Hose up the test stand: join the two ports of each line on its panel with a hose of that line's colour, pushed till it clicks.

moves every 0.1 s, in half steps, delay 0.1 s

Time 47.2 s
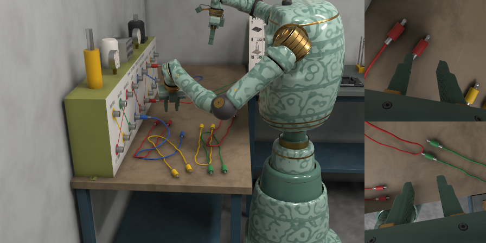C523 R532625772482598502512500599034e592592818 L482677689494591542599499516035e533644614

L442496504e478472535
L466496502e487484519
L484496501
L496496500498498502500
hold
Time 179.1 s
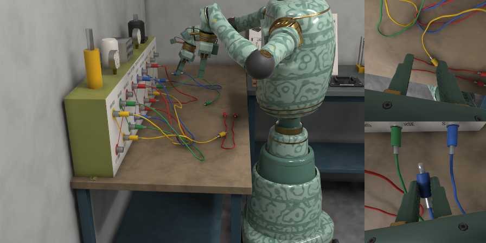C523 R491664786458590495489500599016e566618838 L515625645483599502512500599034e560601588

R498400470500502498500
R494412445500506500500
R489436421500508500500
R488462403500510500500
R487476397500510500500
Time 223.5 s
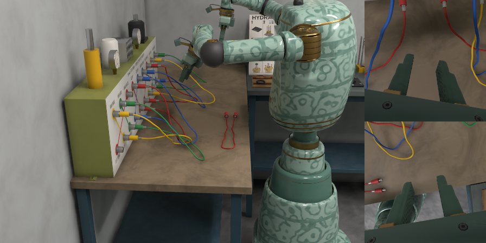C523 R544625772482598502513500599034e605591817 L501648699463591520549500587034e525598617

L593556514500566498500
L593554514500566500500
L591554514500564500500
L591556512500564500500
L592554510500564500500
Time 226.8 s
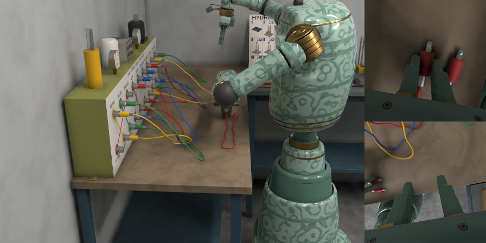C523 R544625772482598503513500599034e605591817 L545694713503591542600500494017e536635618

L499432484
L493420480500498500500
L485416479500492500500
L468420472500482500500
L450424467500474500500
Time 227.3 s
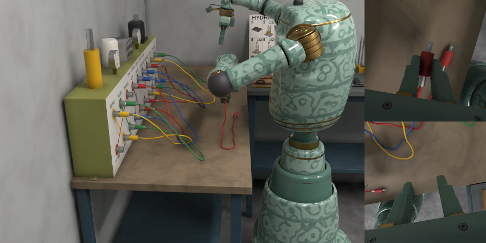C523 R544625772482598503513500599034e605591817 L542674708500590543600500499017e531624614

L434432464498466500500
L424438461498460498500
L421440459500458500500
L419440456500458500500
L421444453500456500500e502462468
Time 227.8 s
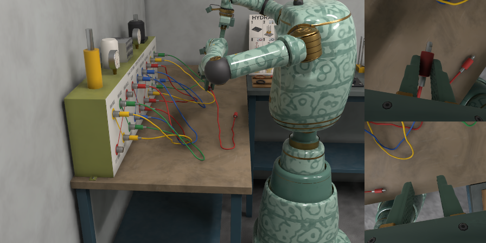C523 R544625772482598503513500599034e605591817 L523656697486591540594500533017e528609604

L421448447500454500500
L424458437500454500500
L425464429500454500500
L429468423500454500500
L429470421498454502500
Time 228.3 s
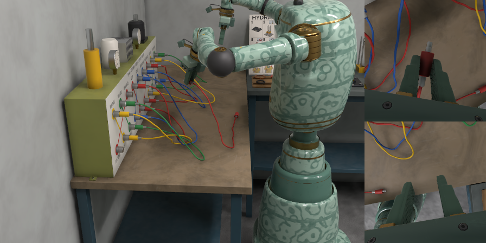C523 R544625772482598503513500599034e605591817 L501644680471591531571499570017e530599593

L431472421498454502500
L431472419500452500500
L431474419500452500500
L433476421500454500500
L432488433500460502500
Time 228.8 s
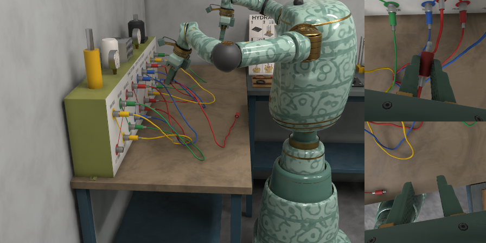C523 R544625772482598503513500599034e605591817 L482636658461591515533499594017e533593585

L431506447498468502500
L438526468498480500500
L449538487500490500500
L464536498
L480524503
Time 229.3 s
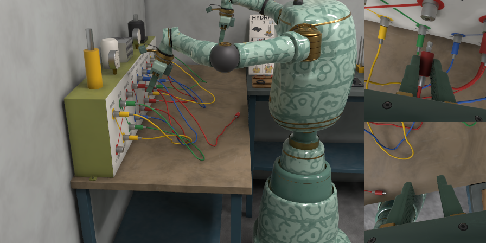C523 R544625772482598503513500599034e605591817 L465641648459591505512500599017e532594587

L494512504
L500504504
hold
hold
L492500495
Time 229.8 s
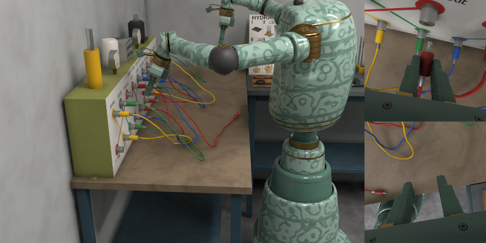C523 R544625772482598503513500599034e605590817 L463644649458591505512500599017e531596589

L485502491500498502500
L478504493
L478502495
L480500497
L482498501
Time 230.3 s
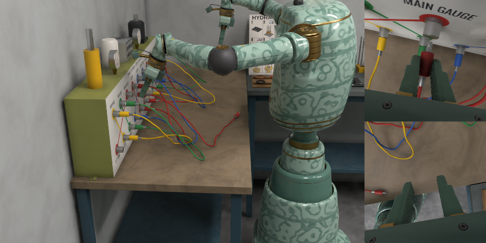C523 R544625772482598503513500599034e605591817 L458645647458590505511500599017e531597590

L486498503
L488498501
hold
hold
hold
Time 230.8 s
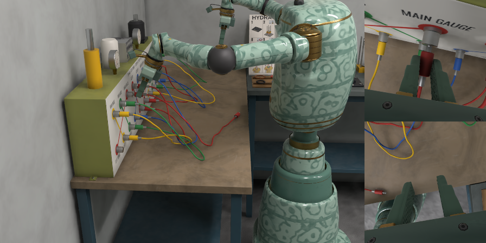C523 R544625772482598503513500599034e605590817 L456645648458591505511500599017e530597593

hold
L490500501
L486500501
L482500503
L476500502
L472500502
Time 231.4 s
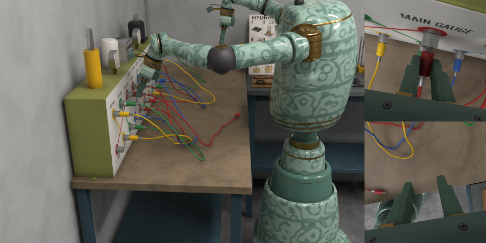C523 R544625772482598503513500599034e605590817 L455645648459591505511500599017e529597595

L470500502
hold
hold
L484500501
L490500499
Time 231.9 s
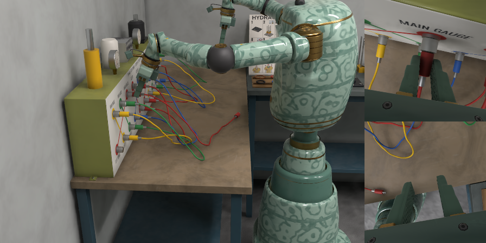C523 R545625772482598503513500599034e605591817 L454645648460591505512500599017e529597596

L496500500
L502500500
hold
hold
hold
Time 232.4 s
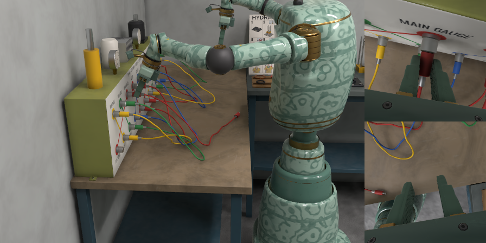C523 R543625772482598503513500599034e605591817 L454645648458590505511500599017e529597594

hold
hold
L504498500
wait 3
L504498500500500500518
hold
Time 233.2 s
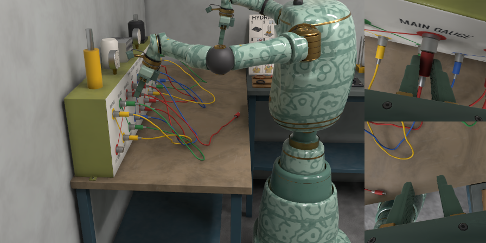C523 R543625772483598503513500599034e605591817 L454645648457590505511500599017e529597594

hold
hold
L504494498
L508484499
L516466497
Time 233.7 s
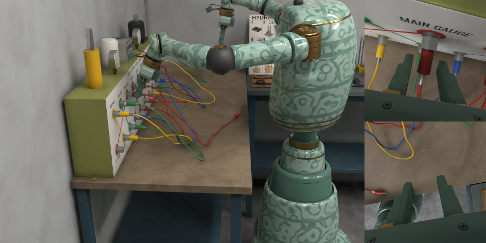C523 R544625772482598503513500599034e605591817 L455644648458590505511500599035e529597594

L524446498
L526428498
L522412499
L533432514500514502500
L558478536500536504500
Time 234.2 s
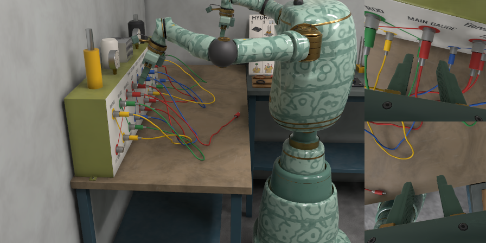C523 R544625772482598503513500599034e605591817 L460628647457590505511500599035e531589590

L575520547502548506500
L581542552504552506500
L581552552504552504500
L581554554502552504500
L581554554504552504500e511538483
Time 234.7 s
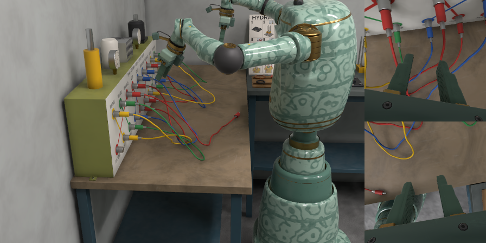C523 R544625772483598503513500599034e605591817 L479632659459588524551500586035e535595582

L583554552506552504500
L583552550506552502500
L583552550506550502500
L585552550506550502500
L585552550506552502500
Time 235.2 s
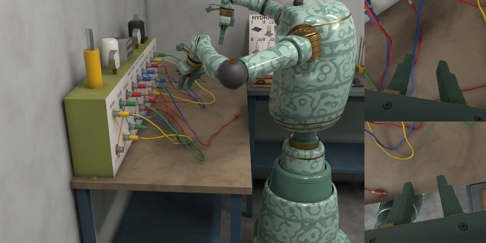C523 R544625772482598503513500599034e605591817 L501647673472585545585500552035e537606579

L583552550506552502500
L585552548506550500500
L585550546506550500500
L585550546508550501500
L583552546508550501500
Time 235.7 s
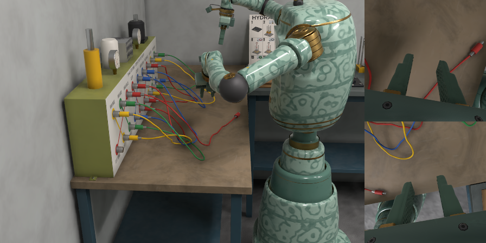C523 R544625772482598503513500599034e605591817 L524662686496581558600500506035e538619583

L585552544506550498500
L581548542504548498500
L572544537504544498500
L556534526504534498500
L537520517504522500500
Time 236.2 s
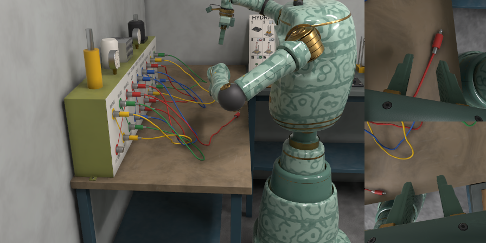C523 R544625772482598503513500599034e605591817 L547675698525578558592499461035e538630594

L522512507502512500500
L508504503
hold
hold
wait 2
L498500500
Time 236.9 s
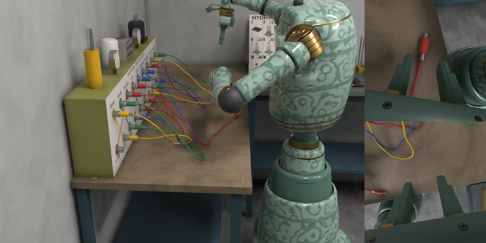C523 R544625772482598503513500599034e605591817 L552679701531577556587500451035e539633597

hold
hold
hold
L504506506
L509518515
L516534527500498500500
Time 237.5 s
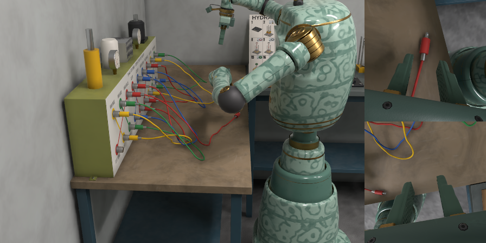C523 R544625772482598503513500599034e605591817 L552679701531577556587500451035e539633598

L520546537
L520550535500498500500
L516548529500498500500
L511536519
L507524511
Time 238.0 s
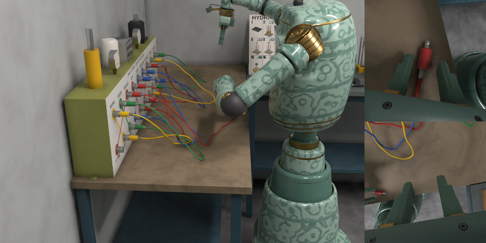C523 R544625772482598503513500599034e605591817 L557691710531577556588500452035e542641606

L502512504
L502504500
hold
L500502500500500500466
hold
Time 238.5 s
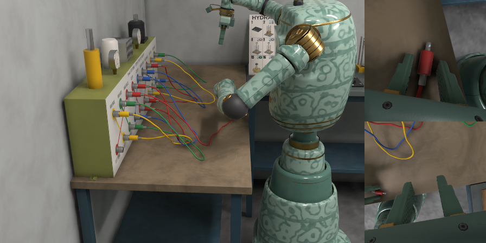C523 R544625772482598503513500599034e605591817 L557695711531576557588500453035e543643608

hold
hold
hold
hold
L498490496
L497474492
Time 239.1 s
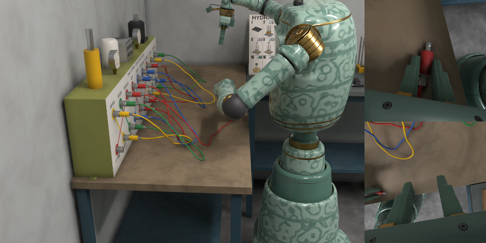C523 R544625772482598503513500599034e605591817 L557695711531576557588500453016e543643608

L493450485
L490432477
L486422469500496500500
L481420461500494500500
L473422450500490500500
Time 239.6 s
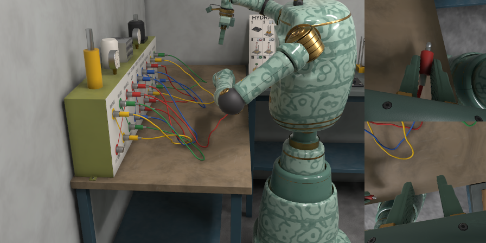C523 R544625772482598503513500599034e605591817 L555680706529577557589500454016e539635602

L468426440500484498500
L465430431500480498500
L461434427500478500500
L459436425500476500500
L459436423500476498500
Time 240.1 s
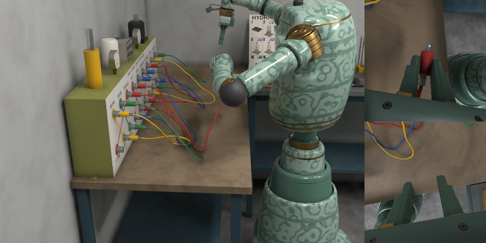C523 R544625772482598502513500599034e605591817 L545660689520577561595501469016e539621583

L457434423500476498500
L457434423498476500500
L457436423498476500500
L455438421498474500500
L454448415496474500500
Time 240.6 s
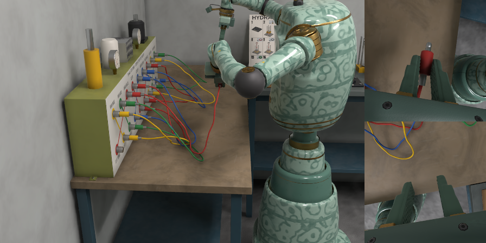C523 R544625772482598502513500599034e605591817 L533642668506577564600500491016e550607564

L454460409492474499500
L452478405488474499500
L451494398484472497500
L453506397482472497500
L455514397480474497500
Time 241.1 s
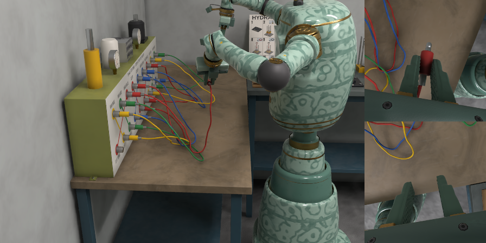C523 R544625772482598503513500599034e605591817 L521634643491582557599500516016e565598552

L455516395478474495500
L455516393478474493500
L457518393478474493500
L457518393479472491500
L457512393479472491500
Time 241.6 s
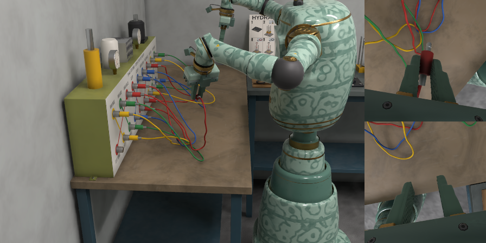C523 R544625772482598503513500599034e605591817 L508638615484591538592499539016e573596548

L457502399481474491500
L461476419486474493500
L462454441496472500500
L451478461507460509500
L438516474517448519500
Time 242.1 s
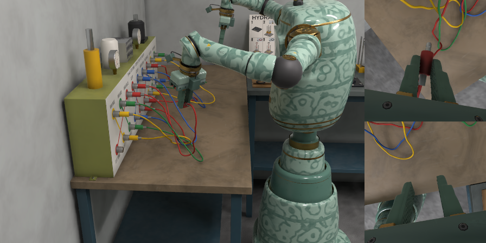C523 R544625772482598503513500599034e605591817 L497634591483596522579500561016e571595548

L432540475520444525500
L430548473518442529500
L430554473514442531500
L432560475512444531500e498512502
L441574486508456527500
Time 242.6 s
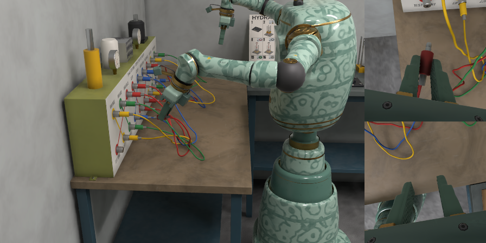C523 R544625772482598503513500599034e605591817 L479644584452585519537500593016e573598548

L450588497505470520500
L461596507501484510500
L468592522
L471578538500500502500
L472558552
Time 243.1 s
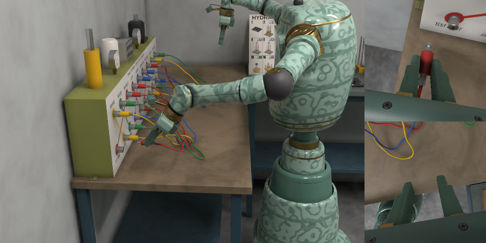C523 R544625772482598503513500599034e605591817 L465667583437577508512500599016e565606553

L472538558
L474524556
L479512545e468510526
L486506531
L493502516
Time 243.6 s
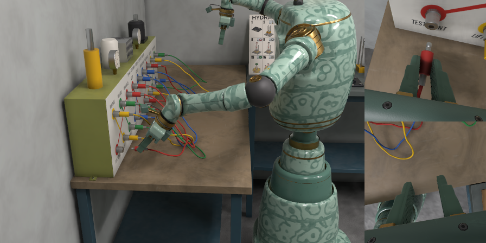C523 R544625772482598503513500599034e605591817 L458677597436577508512500599016e555614561

hold
hold
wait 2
L502500502
hold
hold
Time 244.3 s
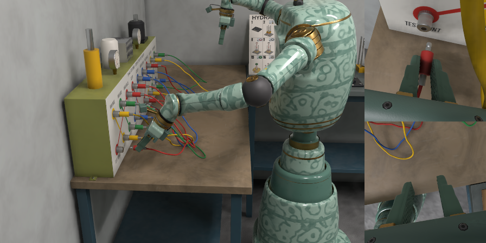C523 R544625772482598503513500599034e605591817 L457677599436577508512500599016e554614563

hold
L492500495
L483502489
L477502486
L475502490500498502500
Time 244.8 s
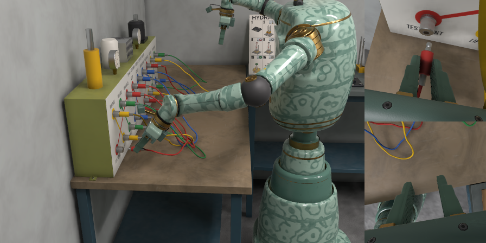C523 R544625772482598503513500599034e605591817 L455678598436577508512500599016e553614563

L476500496
L482500499
L486498501
L486500499
L486500499
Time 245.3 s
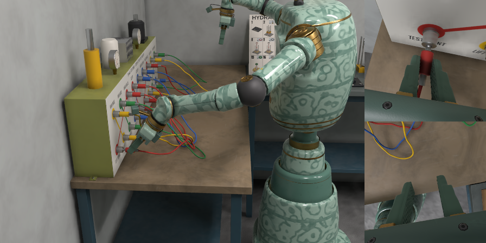C523 R544625772482598503513500599034e605591817 L450678597436576508512500599016e550615567

hold
hold
hold
L494500500
hold
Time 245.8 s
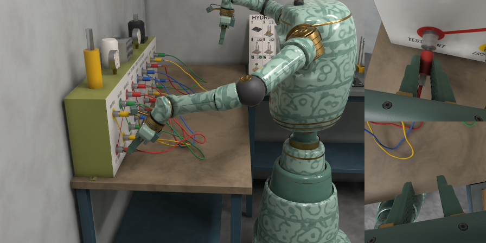C523 R544625772482598503513500599034e605591817 L449678597436576508512500599016e549615567

hold
L488500499
L484500501
L478500501
L474500502
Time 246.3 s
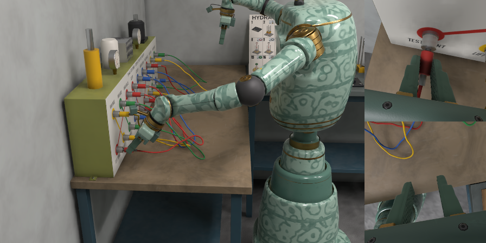C523 R544625772482598503513500599034e605591817 L449678597436576508512500599016e549615568

L470500502
L474500502
L472500500
L474500500
L480500501
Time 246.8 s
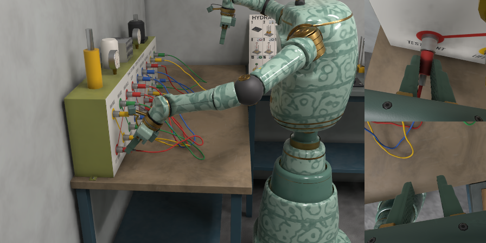C523 R545625772482598503513500599034e605591817 L448678598437577507512500599016e547616570

L486500499
L492500499
L496500500
L498500500
hold
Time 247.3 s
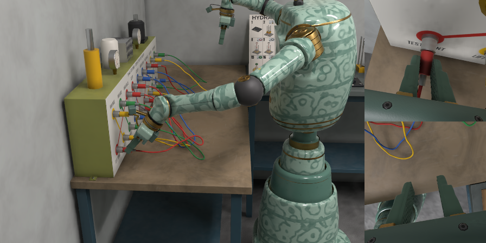C523 R544625772482598503513500599034e605591817 L448678598436576507512500599016e548616568

hold
L490498501
L482498503500500498500
L476498502
L470498502
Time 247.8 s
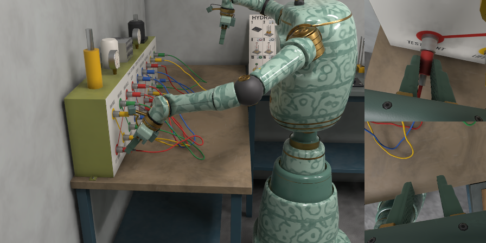C523 R544625772482598503513500599034e605591817 L448678598437577507512500599016e547616569

L470498502
hold
L478500501
L486500499
L492500499
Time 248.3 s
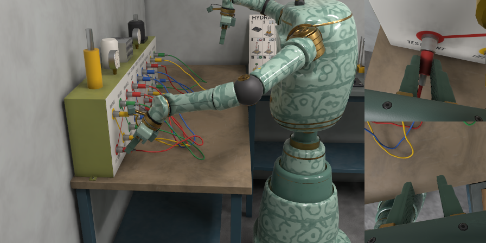C523 R544625772482598503513500599034e605591817 L448678598437577507512500599016e547616570

L498500500
L498498500
L498498502
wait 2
L498498500500500500518
hold
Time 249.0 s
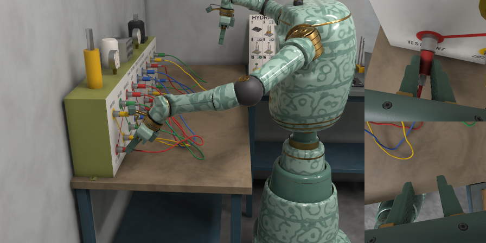C523 R544625772482598503513500599034e605591817 L448678598436577507512500599016e548616569

L500498500
hold
L506498498
L514492499
L530480496
